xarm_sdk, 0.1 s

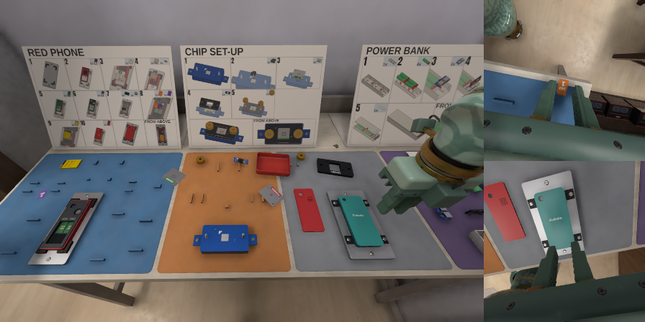R 361 -289 114, 1 0 -100, 2 -100 0, 21. L 270 593 25, -21 0 -98, 0 100 0, 25. Base. Head 0 48. Camera 174 0 451, 67 0 -74, 0 -100 0
right.set_servo_cartesian([360.5, -288.9, 114.1, -179.8, -0.3, 1.0])
right.set_gripper_position(161)
left.set_servo_cartesian([269.9, 592.7, 25.0, -179.9, -12.4, 179.9])
left.set_gripper_position(194)
base.move(0.0, 0.0, 0.0)
head.move(0.1, 47.7)

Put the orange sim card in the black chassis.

right.set_servo_cartesian([360.5, -289.1, 113.9, -179.8, -0.3, 1.0])
left.set_servo_cartesian([261.1, 593.8, 25.6, -179.9, -18.5, 179.9])
base.move(0.0, -0.1, 0.0)
